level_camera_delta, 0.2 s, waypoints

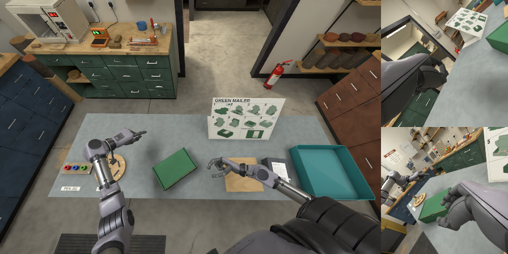R 110 683 101, -85 33 -41, -39 13 91, 30, tips 15 24 124, 22 69 125, 5 70 125, -11 40 67, -27 38 60. L -318 698 292, 18 91 38, -70 39 -59, 0, tips 32 -78 95, 26 -110 122, 5 -40 64, -11 -37 59, -27 -36 55. Base. Camera 838, 0 89 46, 100 0 0

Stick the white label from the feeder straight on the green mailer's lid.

R501501498500500500501t500500500i500500500m500499500r500499499l500500500 L500501498t500500500i500500500m500500499r500500500l500500500 B463519479
